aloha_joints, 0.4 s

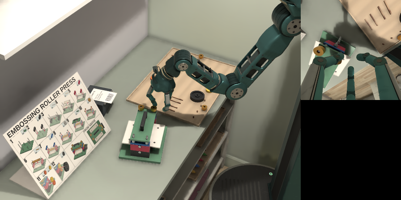R joints -13 23 108 -11 -92 -167, 527 82 144, 0 1 -100, -100 7 0, 37, tips 0 -29 154, 22 13 152, -22 13 152. Torso joints 695. Base. Camera 450 1415 1303, 7 -76 -65, -99 -10 1
[-0.227, 0.400, 1.886, -0.188, -1.608, -2.913, 0.25, 0.000, -0.029, 0.154, 0.022, 0.013, 0.152, -0.022, 0.013, 0.152, 0.695, 0.000, 0.000, 0.000]

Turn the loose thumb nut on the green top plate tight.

[-0.300, 0.423, 1.842, -0.230, -1.601, -2.855, 0.23, 0.000, -0.025, 0.152, 0.022, 0.013, 0.152, -0.023, 0.013, 0.152, 0.695, 0.000, 0.000, 0.001]
